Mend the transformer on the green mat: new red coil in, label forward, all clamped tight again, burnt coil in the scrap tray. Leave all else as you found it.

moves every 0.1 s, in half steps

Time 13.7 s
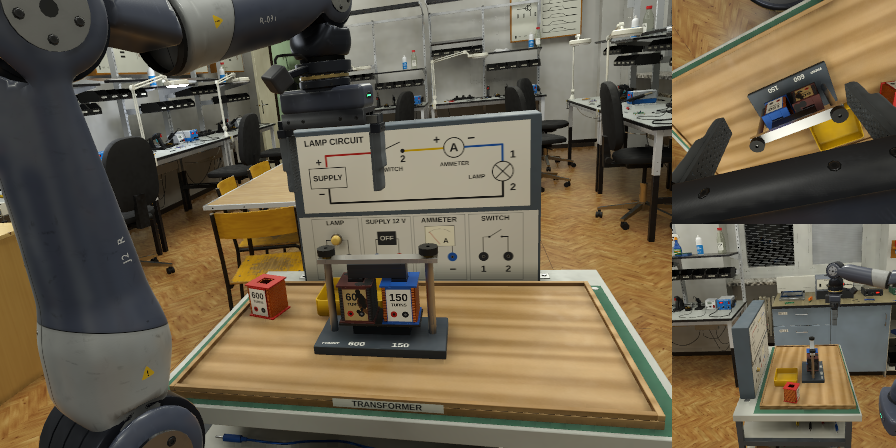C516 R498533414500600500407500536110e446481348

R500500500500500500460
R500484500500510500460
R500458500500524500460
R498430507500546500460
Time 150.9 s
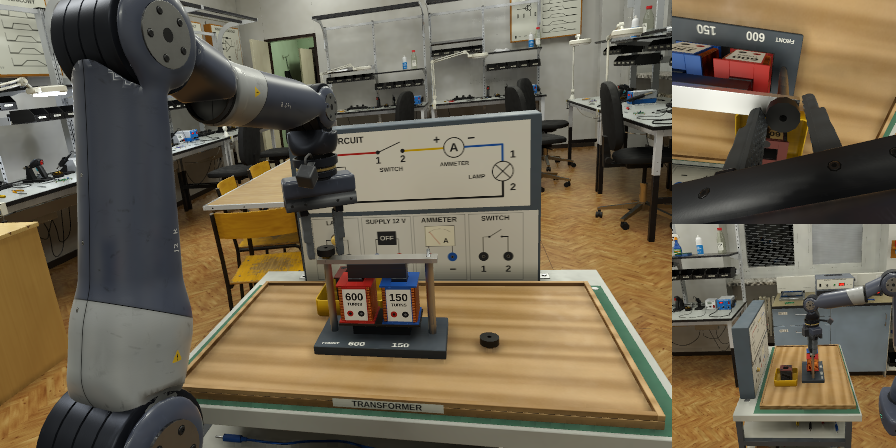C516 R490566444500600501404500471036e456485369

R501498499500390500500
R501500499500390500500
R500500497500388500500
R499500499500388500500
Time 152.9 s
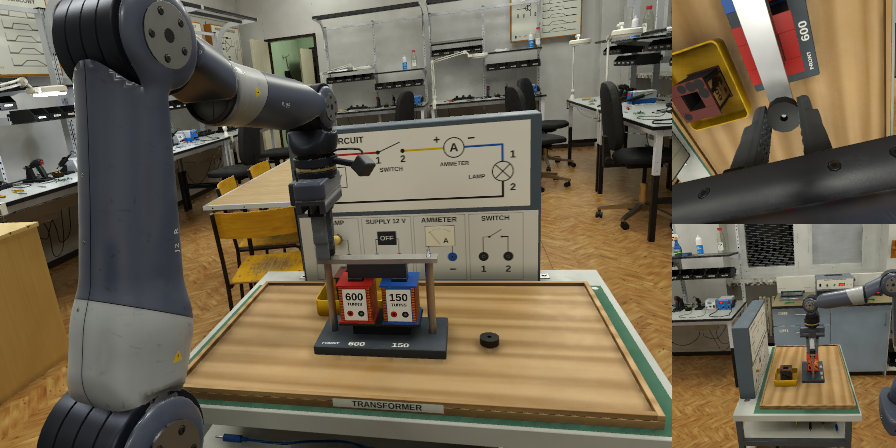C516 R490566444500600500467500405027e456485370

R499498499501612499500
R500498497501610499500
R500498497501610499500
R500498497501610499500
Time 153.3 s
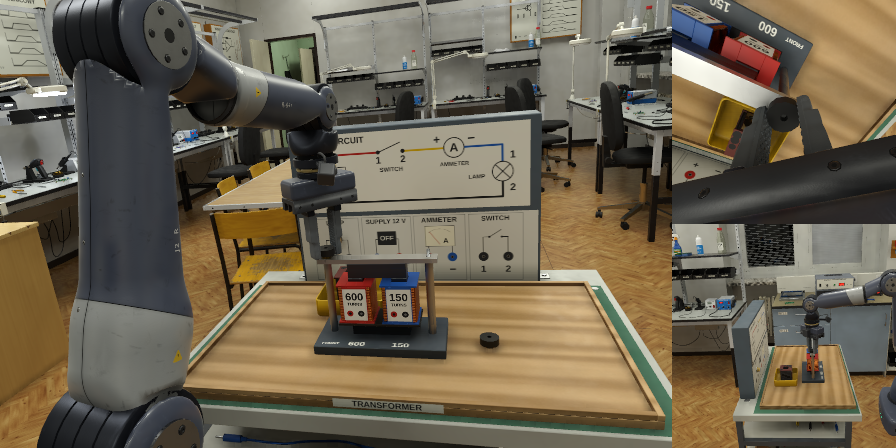C516 R490566444500600500408500460027e456485370

R499498499501610499500
R499498499501612499500
R499498499501612499500
R499498499501610499500
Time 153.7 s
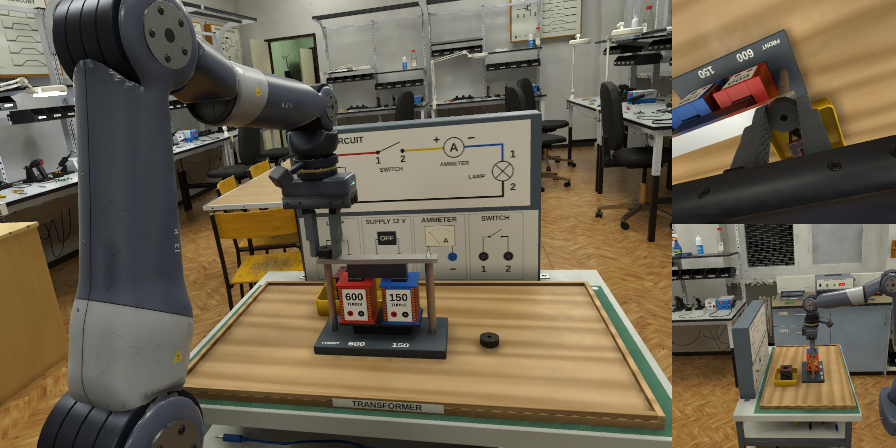C516 R490566444500600500409500541027e456485370

R499498499501610499500
R499498499500612500500
R499498499500612500500
R499498499500610500500
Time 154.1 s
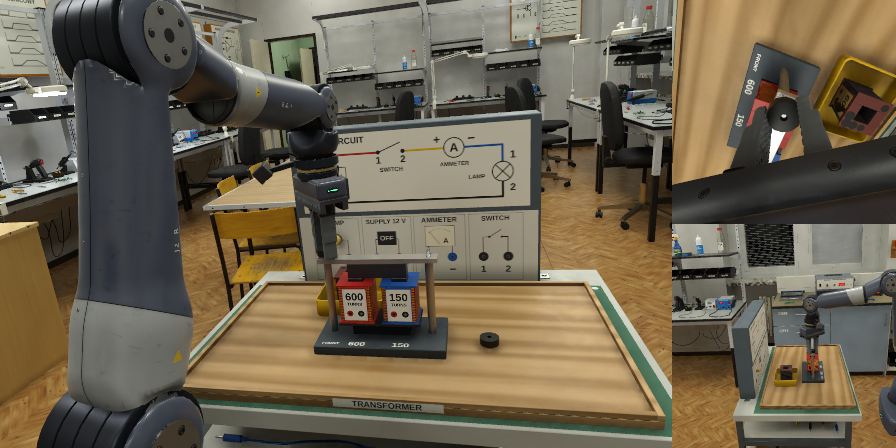C516 R490566444500600501470499595027e456485370

R499498499500612500500
R499498499500610500500
R499498499500604500500
R499498499500564500500
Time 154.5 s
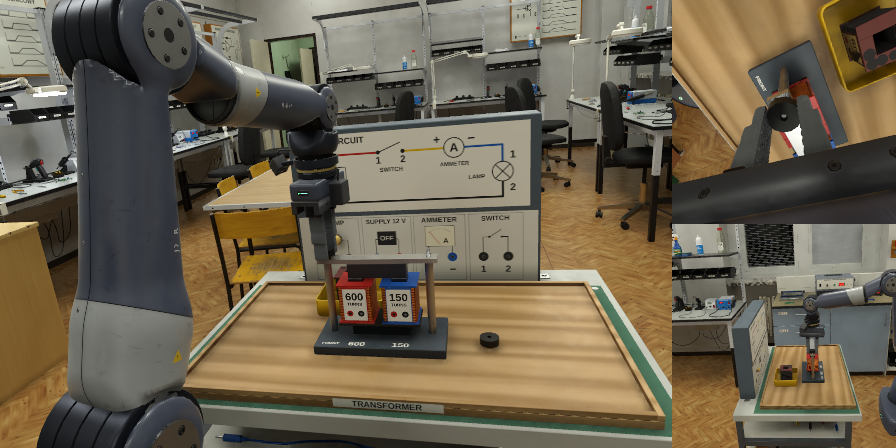C516 R490566444500600501544500590027e456485369

R499498499500524500500
hold
hold
R499498499500514500500
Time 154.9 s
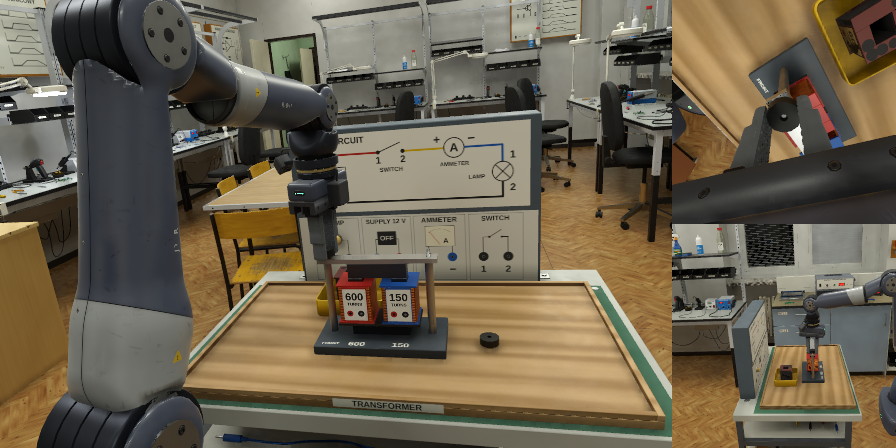C516 R490566444500600501548500588027e456485369

R499498499500524500500
R499498499500516500500
R499498499500506500500
hold
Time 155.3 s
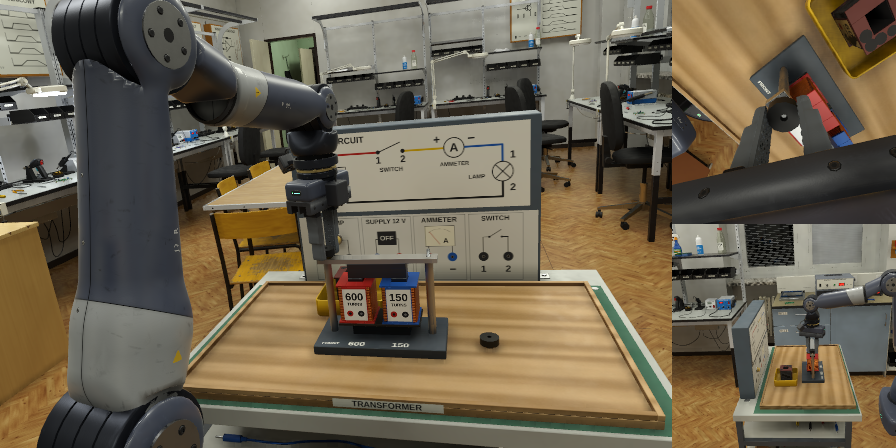C516 R490566444500600501556500583027e456485369

hold
R499498499500502500516
hold
hold
R501498499
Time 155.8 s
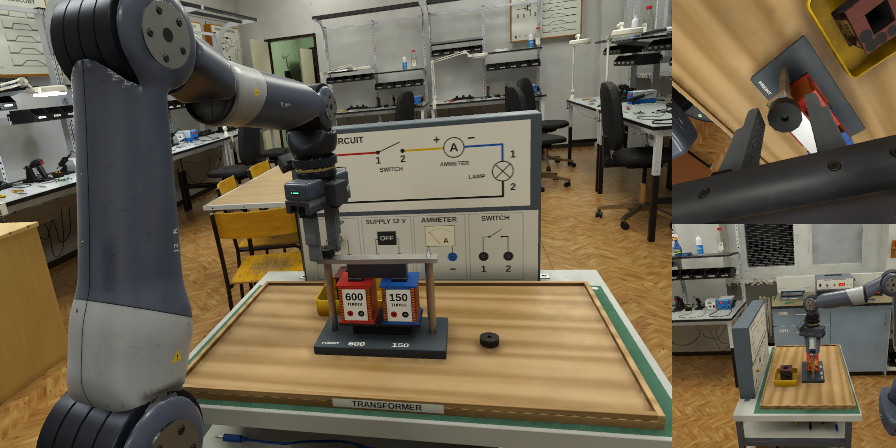C516 R490566444500600501557500582043e456485369

hold
hold
R501488499
R503468497
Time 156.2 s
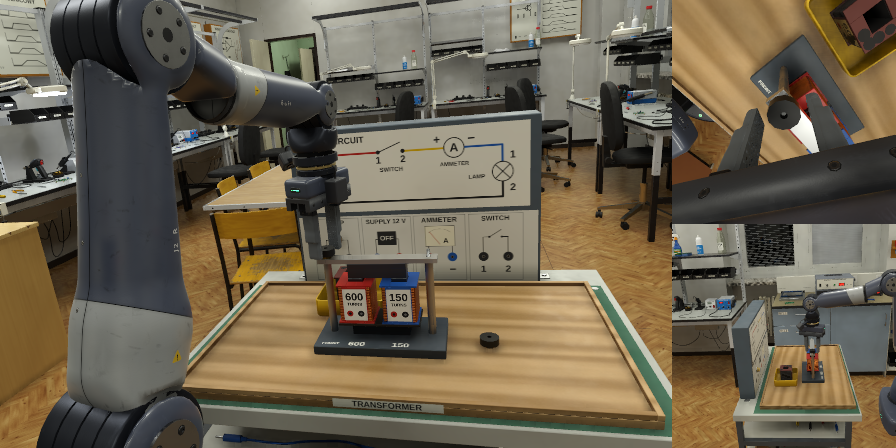C516 R490564444500600500557500582043e456485369

R517448492500500500507
R544440486
R568444479500496500500
R586456474500486500500
